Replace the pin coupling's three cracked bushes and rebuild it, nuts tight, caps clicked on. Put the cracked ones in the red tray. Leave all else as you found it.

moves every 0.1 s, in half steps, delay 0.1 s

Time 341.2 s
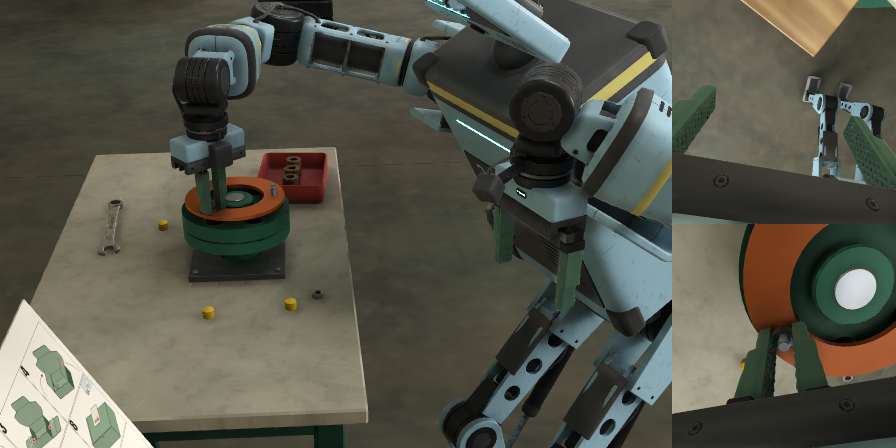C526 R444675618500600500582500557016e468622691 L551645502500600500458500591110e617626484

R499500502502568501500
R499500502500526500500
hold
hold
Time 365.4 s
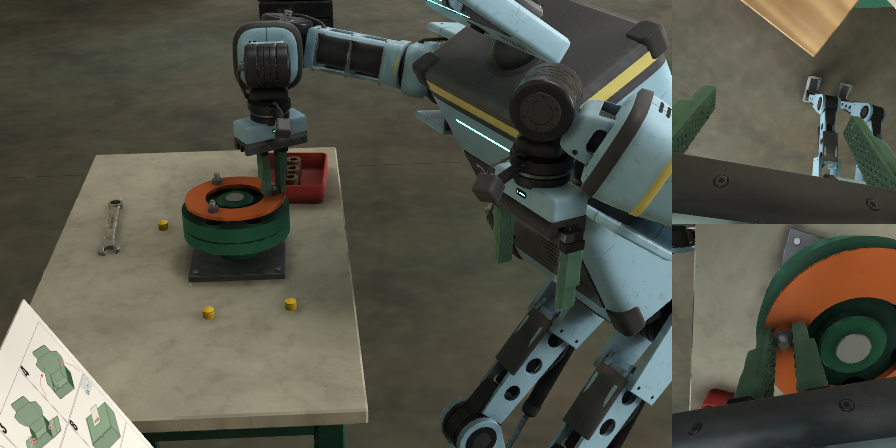C526 R468674633500600499409500458016e471631709 L551645502500600500458500591110e617626484

R500500500500614500500e503490502
R499500502500614500500
R499500502500614500500
R499500502502612501500e503488502
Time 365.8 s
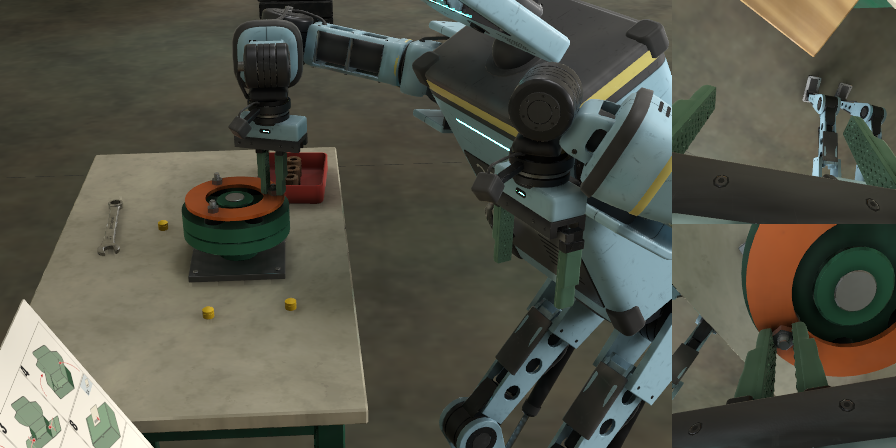C526 R468674633500600499408501540016e471629709 L551645503500600500458500591110e617626484

R500500500502612501500
R500500500500612500500
R499500502500614500500e503488502
R499500502502614501500
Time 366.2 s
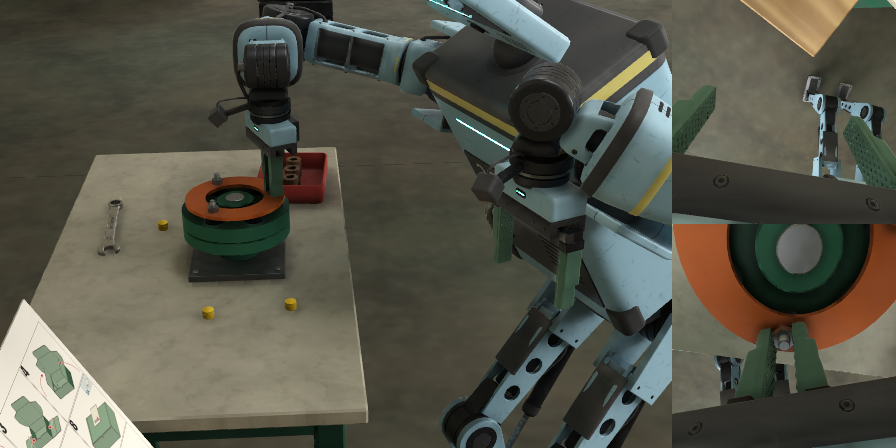C526 R468674633500600499468501595016e472627710 L551645503500600500458500591110e617626484

R499500502502612501500
R500500500500612500500
R500500500500612500500e503488500
R500500500502606501500
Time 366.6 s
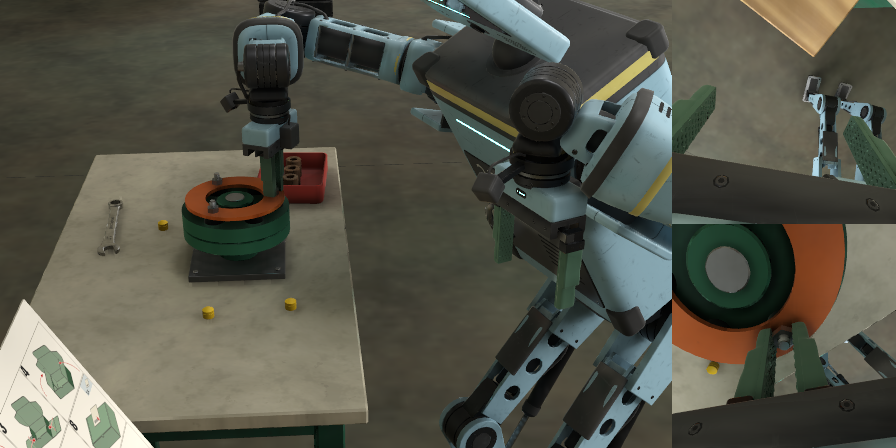C526 R468674633500600499549500587016e472626710 L551645503500600500458500591110e617626484

R499500502502568501500
R499500502500524500500
hold
hold
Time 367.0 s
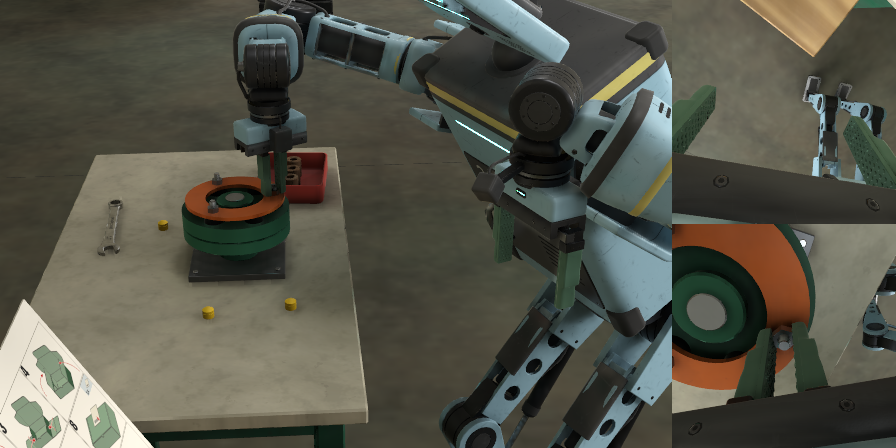C526 R468674633500600500585500552016e472624710 L551645502500600500458500591110e617626484

R500500500500500500510
R500500500500500500509
hold
R500500500
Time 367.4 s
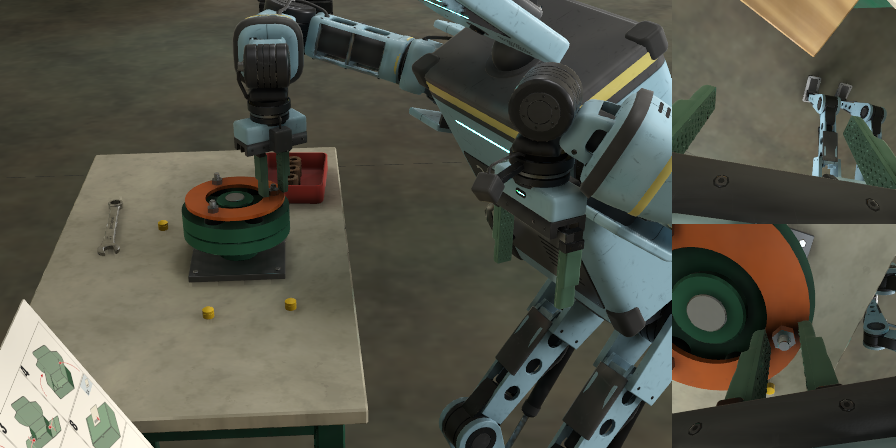C526 R468674633500600500585500552025e472624710 L551645503500600500458500591110e617626484

R500500500500476500500
R500500500500432500500
R500500500500402500500e498506499
R500502500500392500500
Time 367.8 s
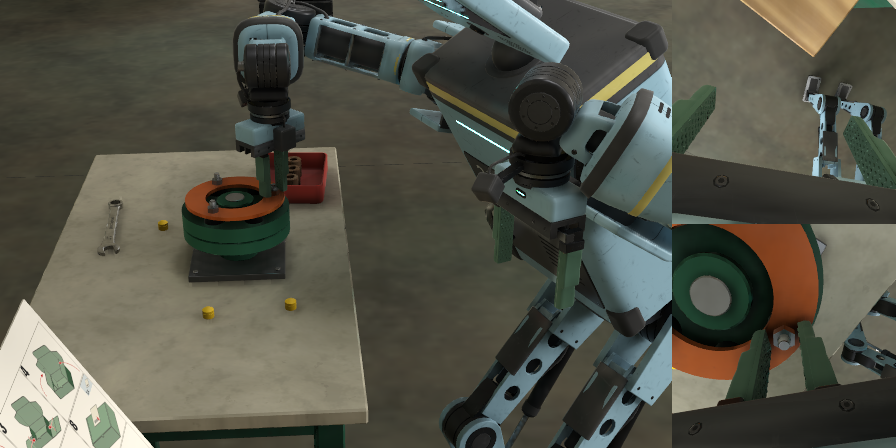C526 R468674633500600500564500577025e472625710 L551645503500600500458500591110e617626484

R500500500500392500500
R500500500500392500500e498508499
R500500500500390500500
R500500500500392500500e500502497
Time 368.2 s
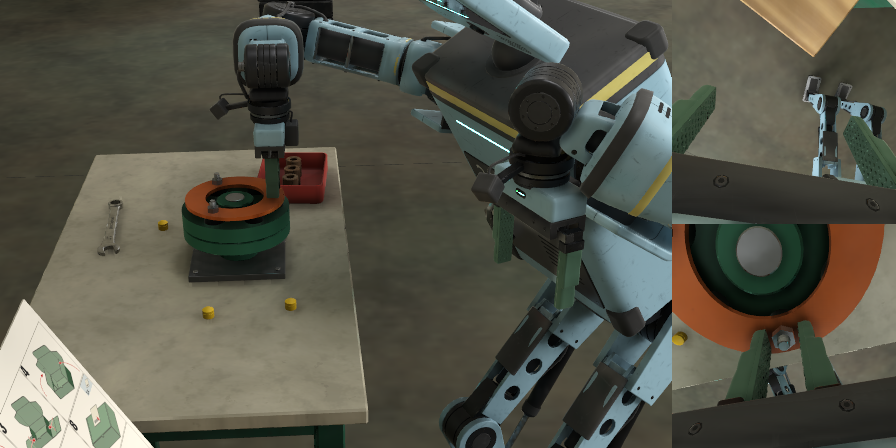C526 R468674633500600499490501599025e472627710 L551645503500600500458500591110e617626484

R500500500500392500500
R500500500500392500500
R500500500502392501500
R500500500502392501500e498504499
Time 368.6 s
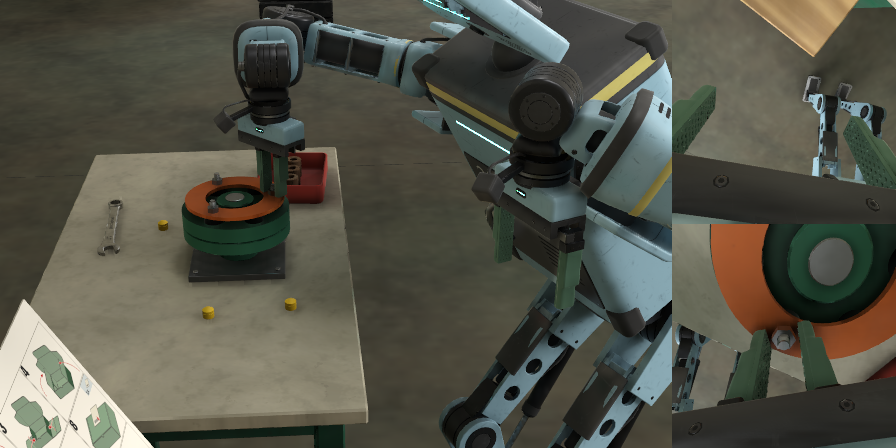C526 R468674633500600499421501561025e472628710 L551645503500600500458500591110e617626484

R500500500501392498500
R500500500501390498500
R500502500500390500500e498506499
R500500500500392500500
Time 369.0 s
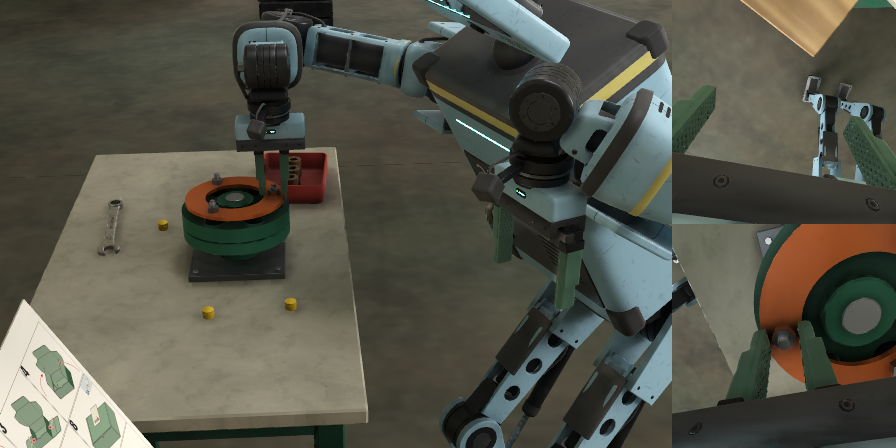C526 R468674633500600500401500485025e471630709 L551645503500600500458500591110e617626484

R500500500500392500500
R500500500500392500500e498508499
R500500500500392500500
R500500500500392500500e500502500
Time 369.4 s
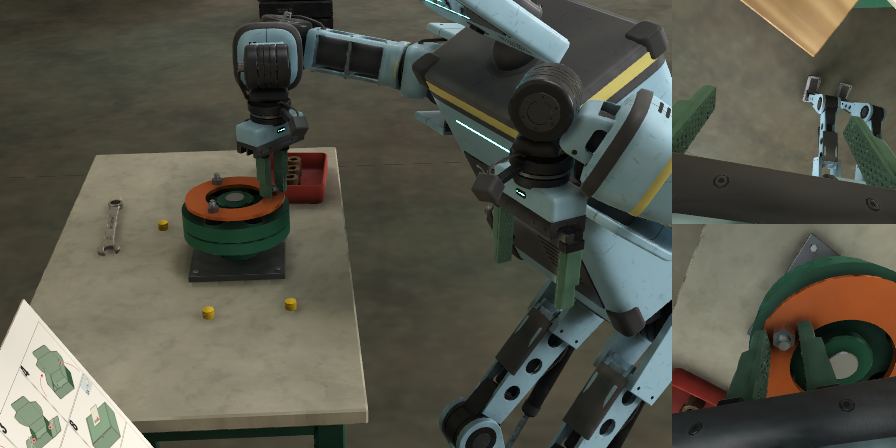C526 R468675633500600500442500419025e471632709 L551645503500600500458500591110e617626484

R500500500500392500500
R500500500500390500500
R500500500500390500500
R500500500500392500500e500502497
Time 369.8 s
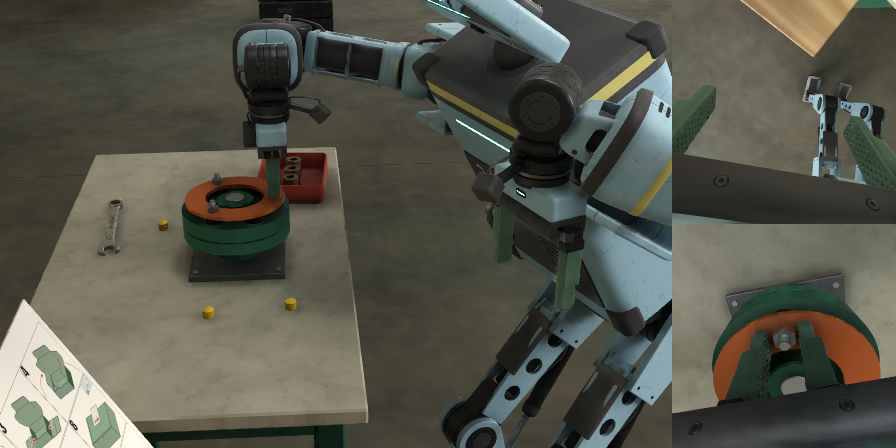C526 R468674633500600500519499402025e471633709 L551645503500600500458500591110e617626484

R500500500500392500500
R500500500500392500500
R500502500500416500500
R500500500500458500500
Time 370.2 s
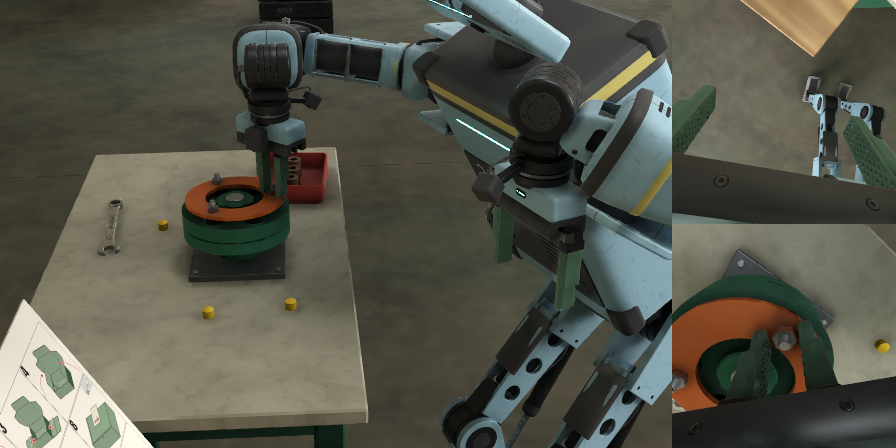C526 R468674633500600500582500443025e470635709 L551645503500600500458500591110e617626484

R500500500500488500500
hold
hold
R500500500500502500483
hold
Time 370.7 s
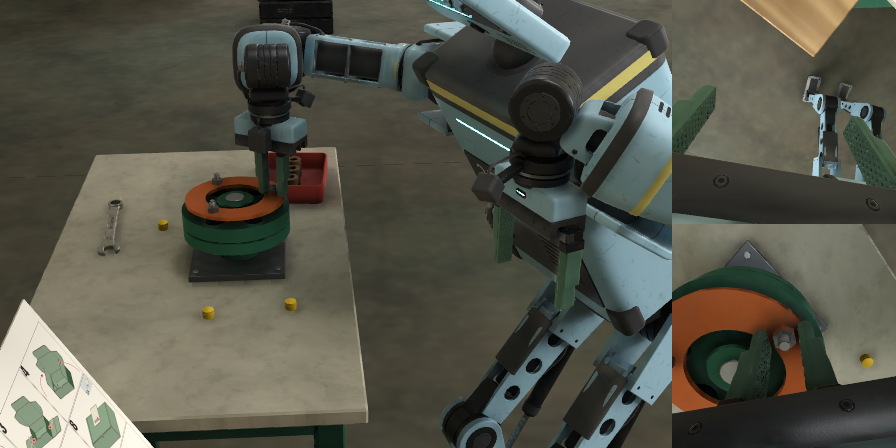C526 R468674633500600500588500453025e470635708 L551645503500600500458500591110e617626484

hold
hold
R500500500500524500500
R500500500500568500500e502488501
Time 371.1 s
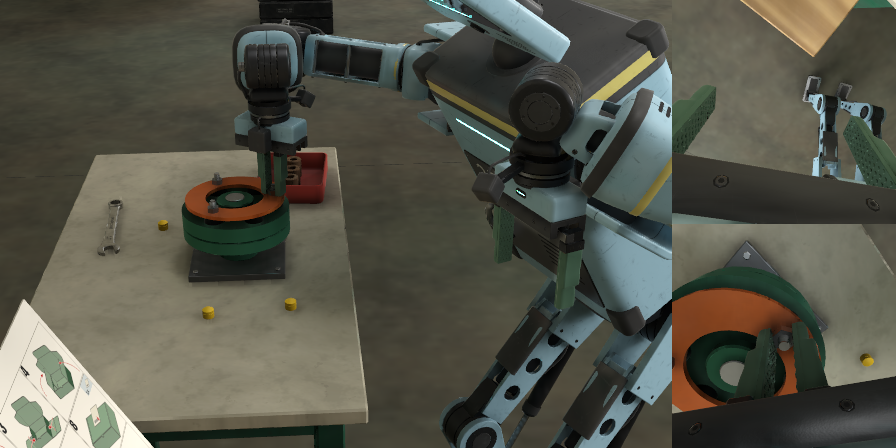C526 R468674633500600499588500452016e470635708 L551645503500600500458500591110e617626484

R500500500500602500500
R500500500500612500500
R500500500500612500500
R500500500500614500500e502488501
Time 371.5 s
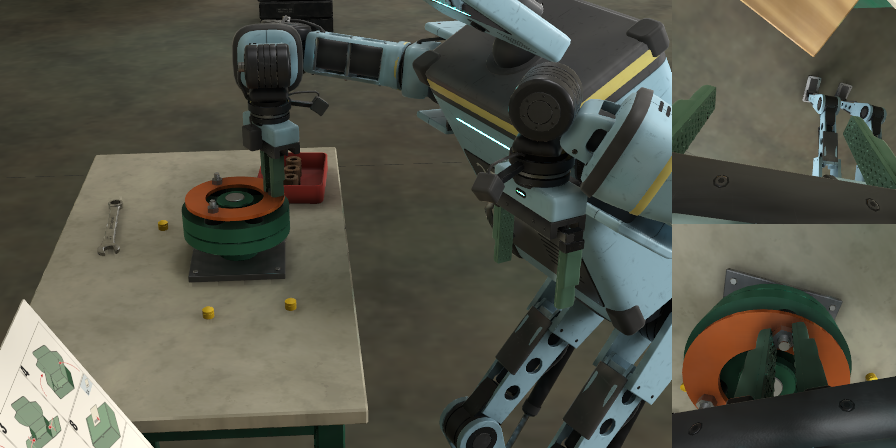C526 R468674633500600499542499409016e471634709 L551645503500600500458500591110e617626484

R500500500500614500500
R499500502500612500500
R499500502500612500500
R499500502500614500500e502488501
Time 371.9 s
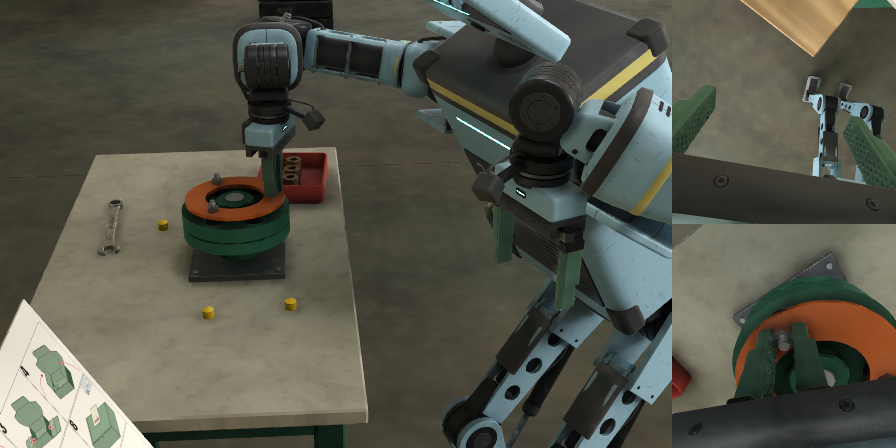C526 R468675633500600499461500408016e471632709 L551645503500600500458500591110e617626484

R499500502500614500500
R499500502502612501500
R499500502502614501500
R499500502500614500500e502490501
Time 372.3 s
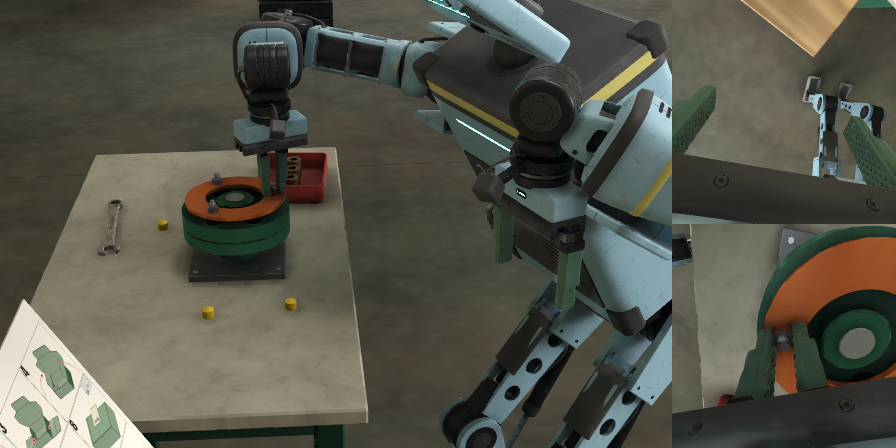C526 R468675633500600499405500468016e471631709 L551645502500600500458500591110e617626484

R499500502500614500500
R499500502502612501500
R499500502500612500500e502488501 Le502500501
R499500502500614500500
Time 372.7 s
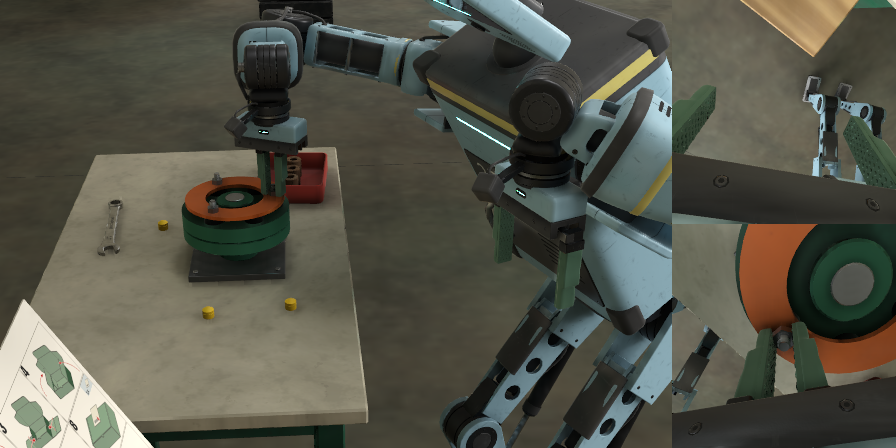C526 R468675633500600499413500549016e471629709 L551645503500600500458500591110e617626484

R499500502500614500500
R499500502500612500500e503488500
R500500500500612500500
R500500500502614501500
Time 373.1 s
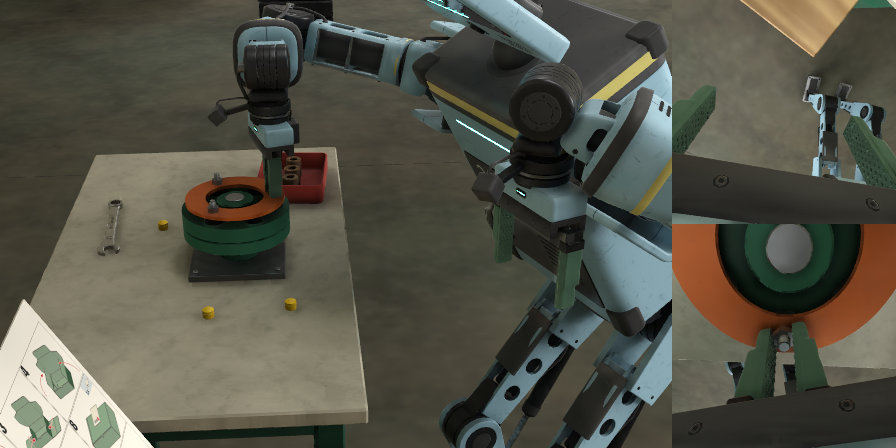C526 R468675633500600499478501598016e472627710 L551645503500600500458500591110e617626484

R500500500502612501500
R500500500500612500500e503486500
R500500500500614500500
R500500500502614501500
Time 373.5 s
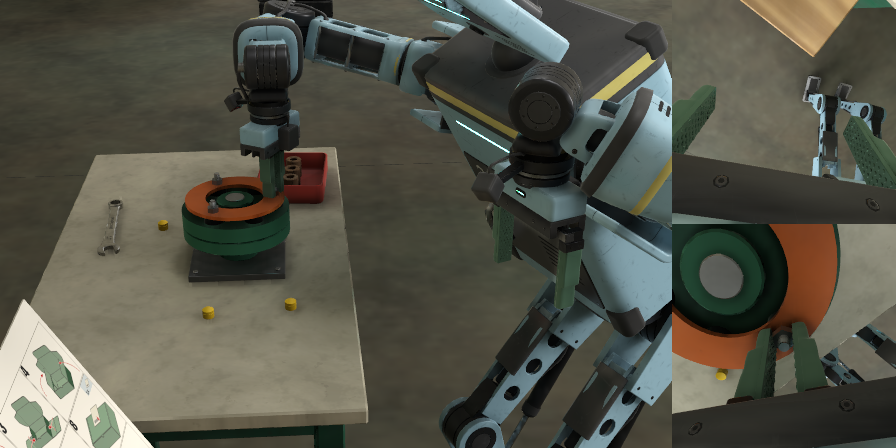C526 R468675633500600499558500582016e472625710 L551645503500600500458500591110e617626484

R500500500500588500500
R500500500500544500500
hold
hold
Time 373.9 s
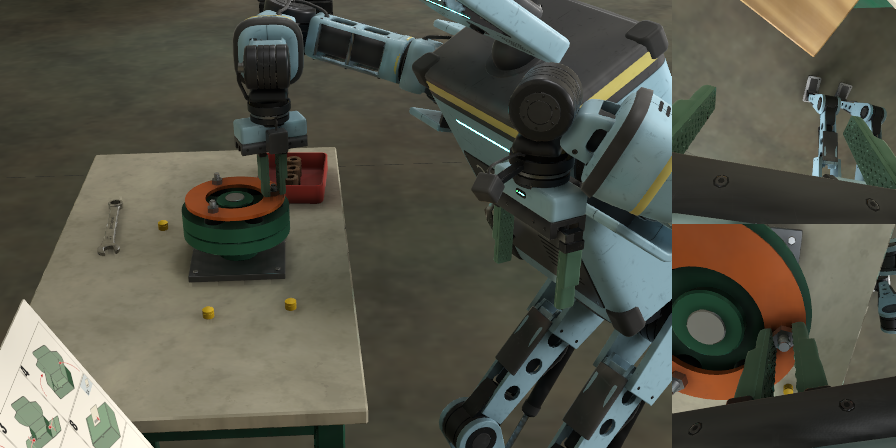C526 R468675633500600500594500534016e472624710 L551645503500600500458500591110e617626484

R500500500500500500510
R500500500500500500509
hold
hold
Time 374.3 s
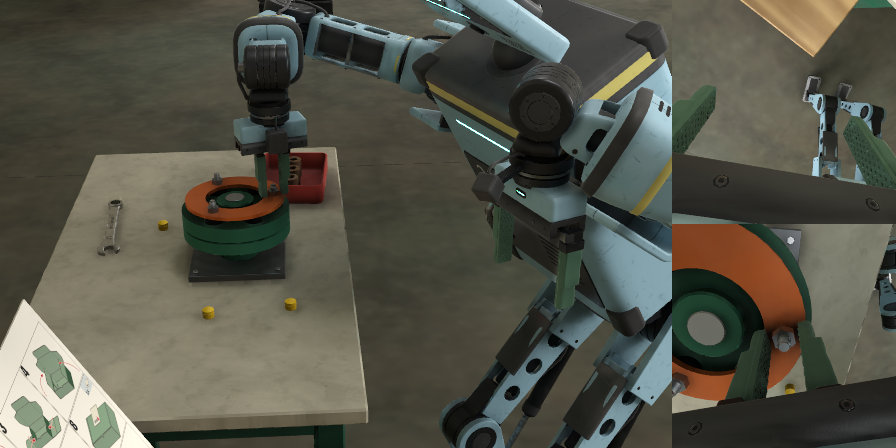C526 R468675633500600500594500533025e472624710 L551645503500600500458500591110e617626484

R500500500500492500500
R500500500500452500500e500500500
R500500500500412500500
R500500500500392500500
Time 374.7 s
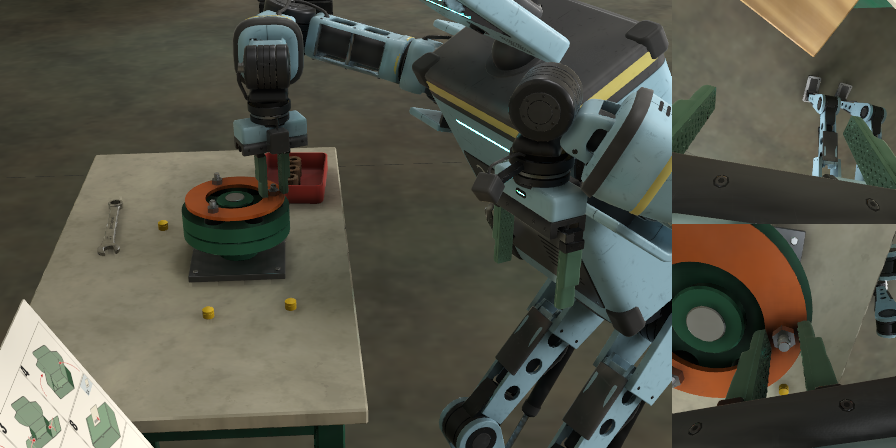C526 R468675633500600500588500547025e472624710 L551645503500600500458500591110e617626484

R500500500500388500500e498508499
R500500500500388500500
R500500500500386500500
R500500500500386500500e498506499
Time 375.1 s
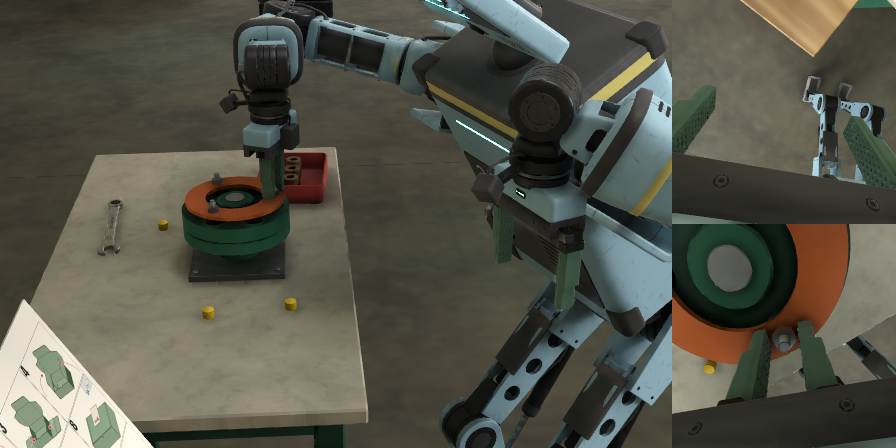C526 R468675633500600499527501596025e472626710 L551645503500600500458500591110e617626484

R499500502500386500500
R500500500500388500500
R502502501503388500500e498508496
R500500500502388501500
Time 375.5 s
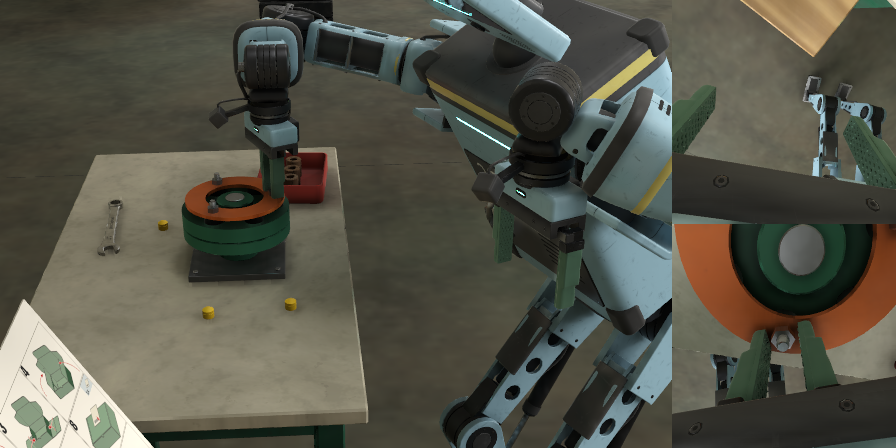C526 R468675633500600499446501584025e472628710 L551645503500600500458500591110e618625484

R500500500500386500500e500502500
R500500500500388500500
R500500500500388500500
R500500500501388498500
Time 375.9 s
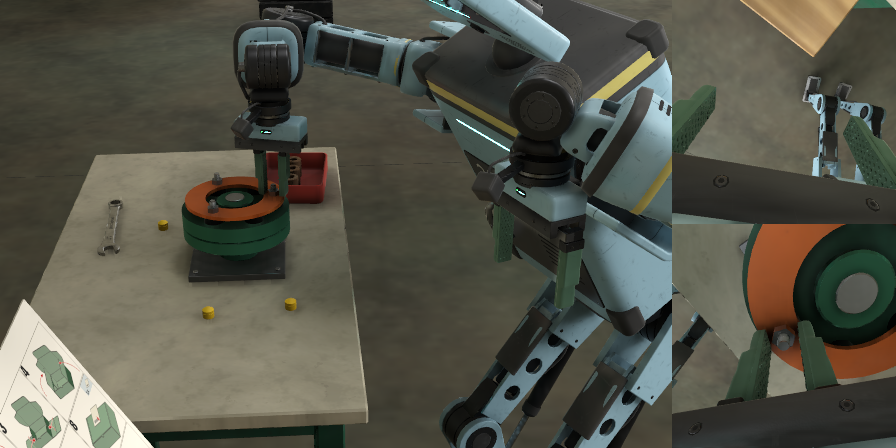C526 R468675633500600499401500516025e471629709 L551645503500600500458500591110e617625484

R500500500501386498500e498504496
R500500500500386500500
R500500500500386500500
R500500500500388500500
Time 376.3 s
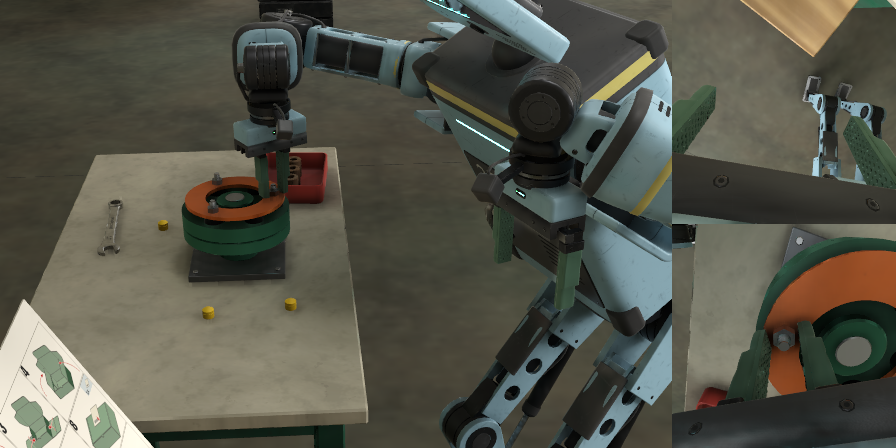C526 R468675633500600500422500438025e471631709 L551645503500600500458500591110e617626484

R498500499500394500500e499506502
R500500500500434500500
R500500500500476500500
hold
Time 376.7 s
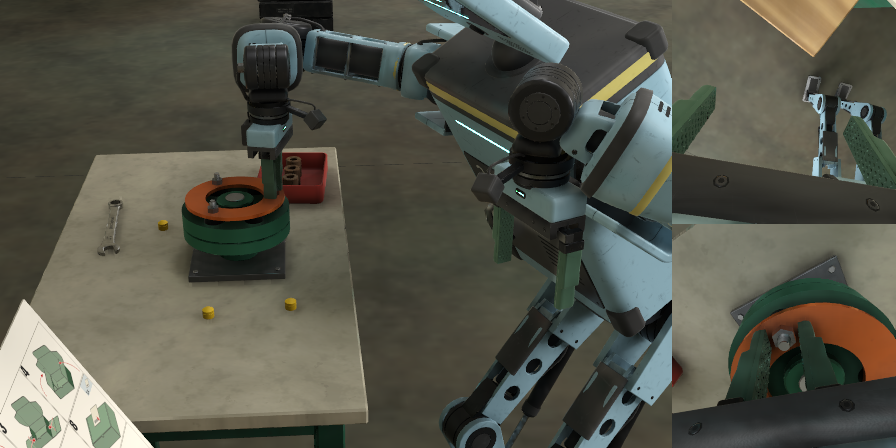C526 R468675633500600500480500402025e471633709 L551645503500600500458500591110e617626484

hold
R500500500500500500483
hold
hold
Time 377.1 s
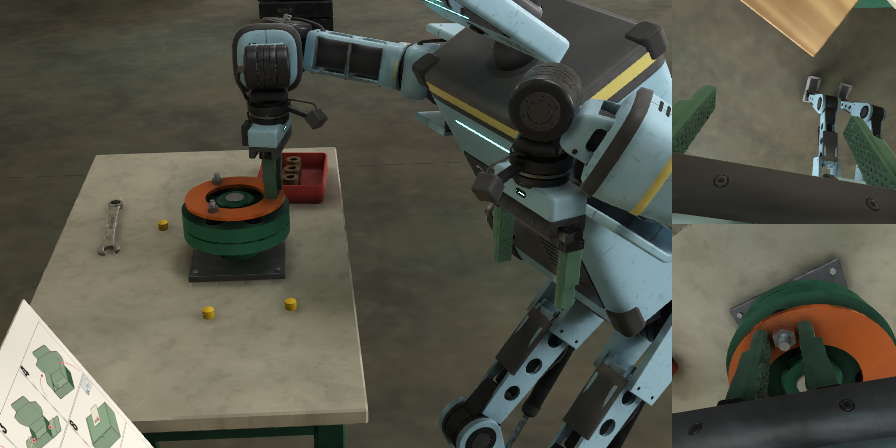C526 R468675633500600500482500402022e471633709 L551645503500600500458500591110e617626484

hold
R500500500500508500500
R500500500500548500500
R500500500500590500500e502490501
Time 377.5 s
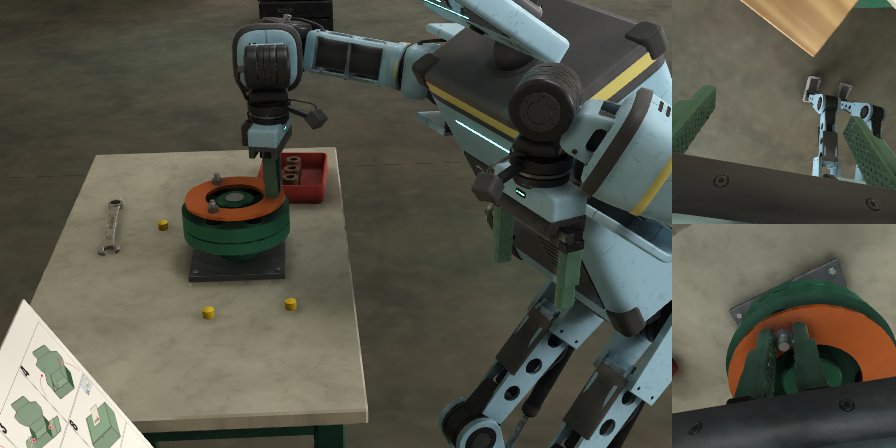C526 R468675633500600500480500402016e471633709 L551645503500600500458500591110e617626484

R500500500500608500500
R500500500500612500500
R500500500500612500500e500490503
R500500500500612500500
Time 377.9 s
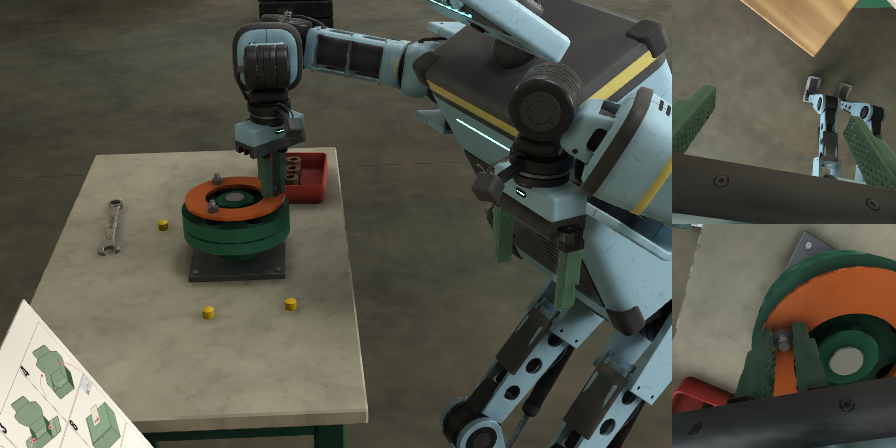C526 R468675633500600499420500440016e471632709 L551645503500600500458500591110e617625484

R500500500502614501500
R500500500502614501500
R500500500500614500500e503490500
R500500500500612500500
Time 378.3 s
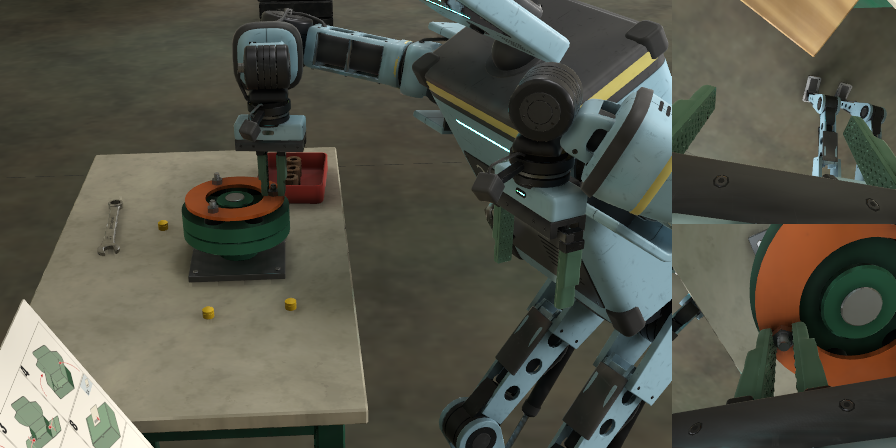C526 R468675633500600500402501520016e471630709 L551645503500600500458500591110e617626484

R500500500502612501500
R500500500502612501500e502488504
R500500500500614503500
R499500502500614503500
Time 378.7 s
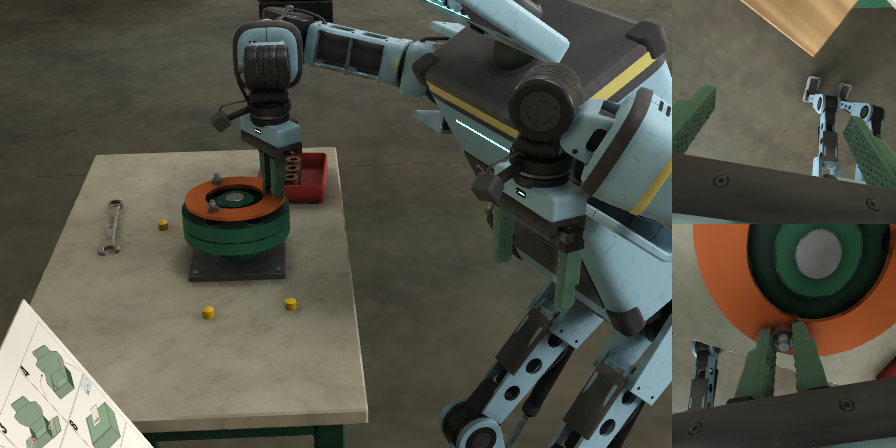C526 R468675633501600499449501586016e472628709 L551645503500600500458500591110e617626484

R499500502500612500500e503488502
R499500502500612500500
R499500502500612500500
R499500502500614500500
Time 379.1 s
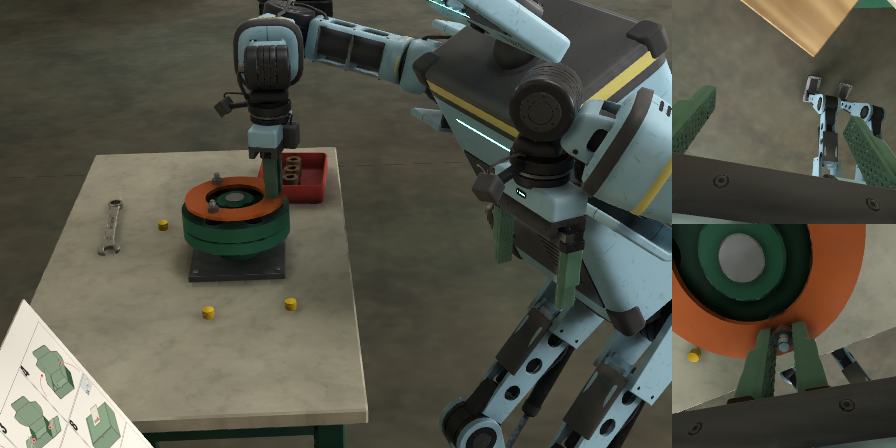C526 R468675633500600499530500595016e472626710 L551645502500600500458500591110e617625484

R499500502502614501500e501492498
R499500502502606501500
R499500502502568501500
R499500502500528500500
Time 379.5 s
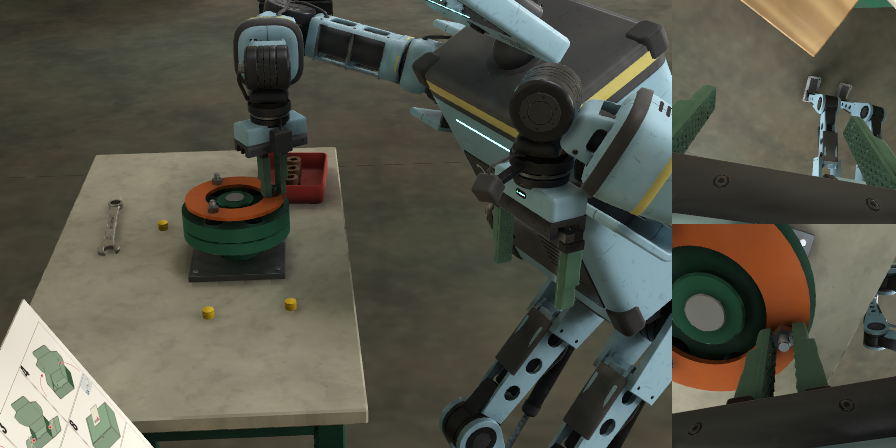C526 R468675633500600499590500545016e472625710 L551645502500600500458500591110e617626484

hold
hold
R499500502500502500511
hold
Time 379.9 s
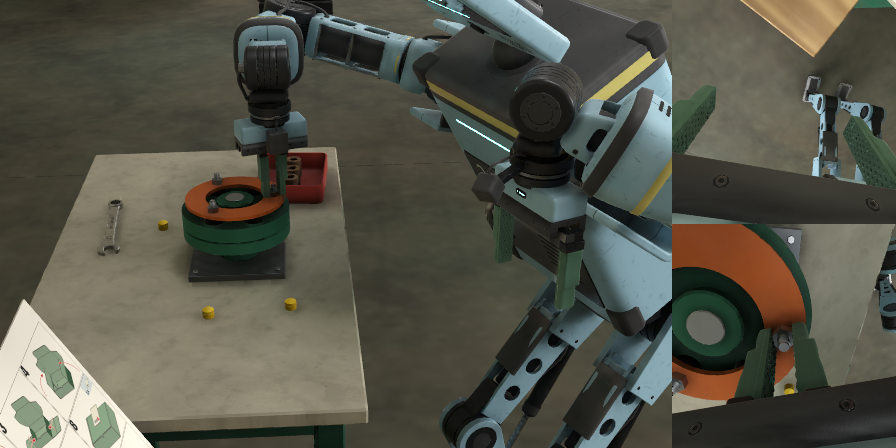C526 R468675633500600499594500534016e472625710 L551645502500600500458500591110e617626484

hold
hold
hold
hold
R500474500
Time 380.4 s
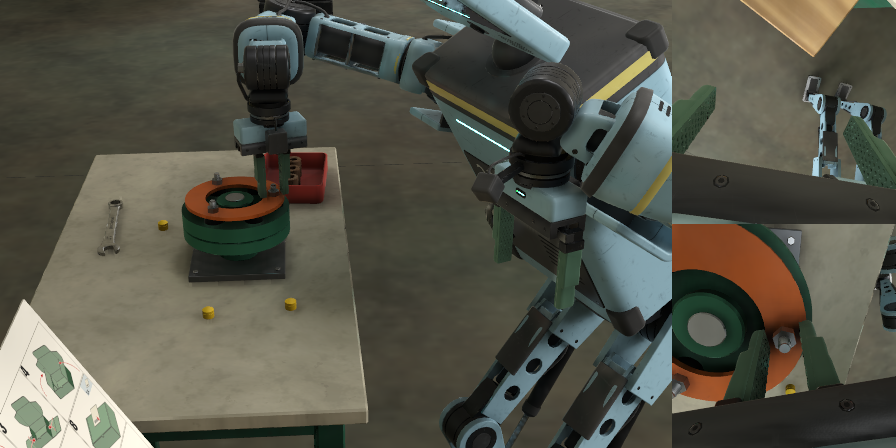C526 R468675633500600499594500533027e472625710 L551645503500600500458500591110e617626484

R496450502500494500529e506474499
R475444511502466501500e506478502
R450456521502438501500e505490506
R431480527501422498500
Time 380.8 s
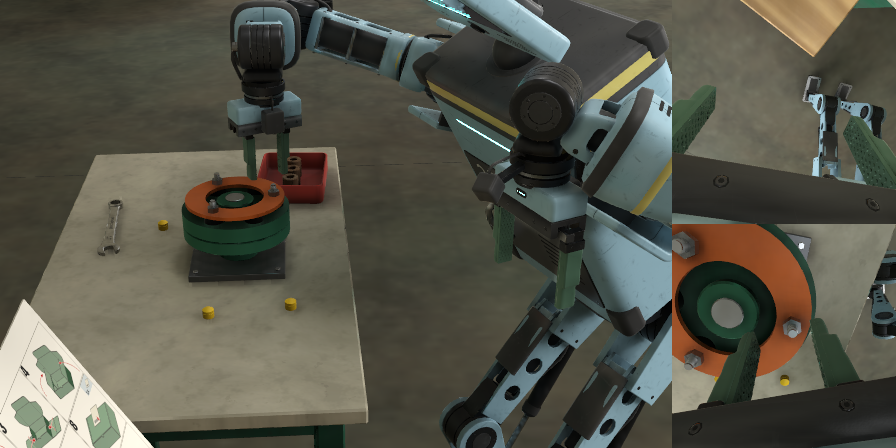C526 R464666635500600500588500548051e473621710 L551645502500600500458500591110e617625484

R421500531500416500500
R419514533500414500500
R419516533500414500500
R419518533500414500500e499514504
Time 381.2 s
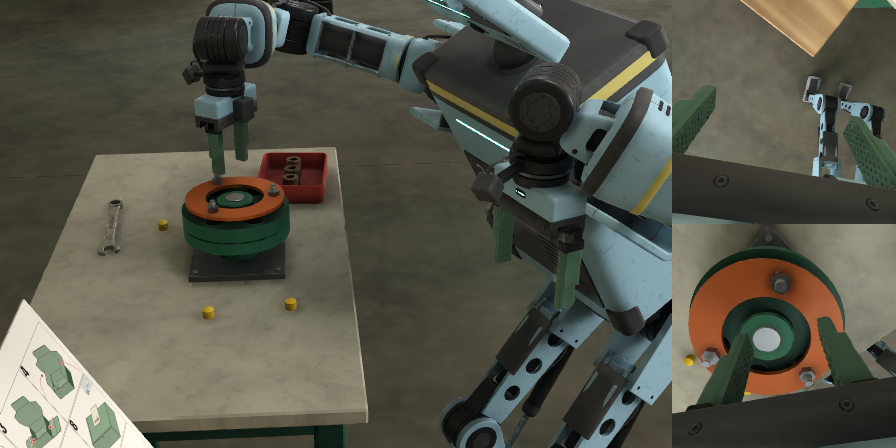C526 R448666641500600499543500590056e473624712 L551645503500600500458500591110e617625484

R419522533500414500500e497512498
R421522531500414500500e496512495
R421524531502414501500e492512487
R421524531500414503500e490512483
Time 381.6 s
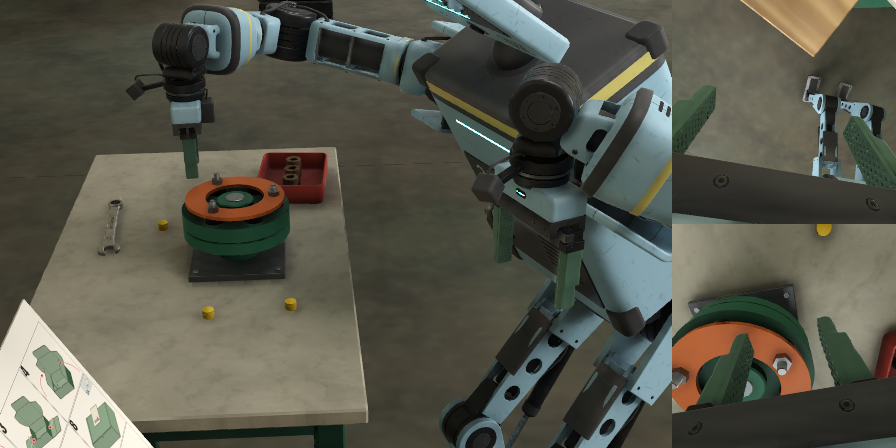C526 R430670649501600499482501598056e473628712 L551645503500600500458500591110e617626484

R423526531499416502500e492512484
R424528529500416500500e490510476
R424526529500418500500
R427526526499420502500
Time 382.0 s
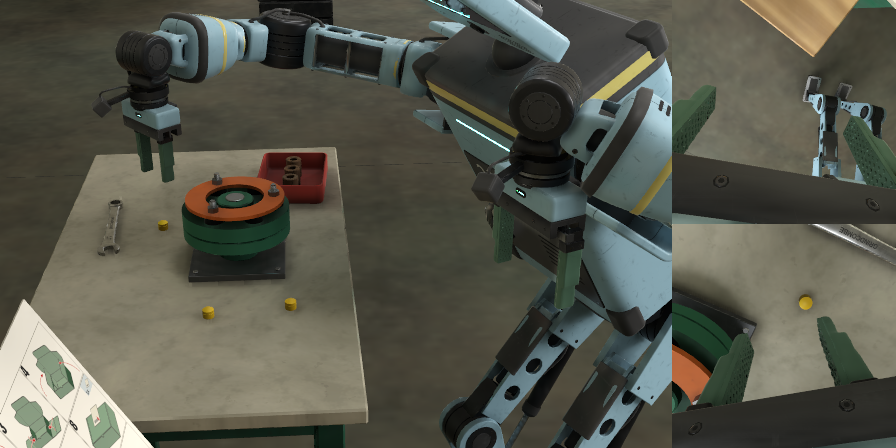C526 R414676656501600500428501569056e471630708 L551645503500600500458500591110e617625484

R428524527499422502500
R431526527500424503500
R432526525500426503500
R440522521500436503500
